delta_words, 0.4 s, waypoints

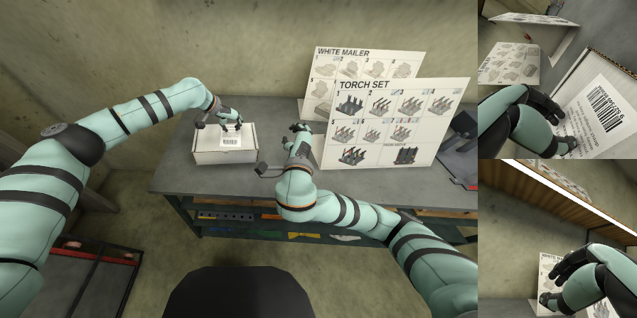R 143 307 337, -9 47 88, 58 -69 43, 20, tips 13 23 104, 18 55 105, 4 55 105. L -28 400 470, 3 98 21, -98 7 -19, 26, tips 13 -20 104, 18 -59 105, 4 -58 105. Base. Head 0 43. Camera 489, 0 78 63, 100 0 0

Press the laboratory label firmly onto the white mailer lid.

R right 0 close 1t500500500i500500500m500500500 L down 2 away 18 tipaway 0 close 1t500500500i500500500 B500500500
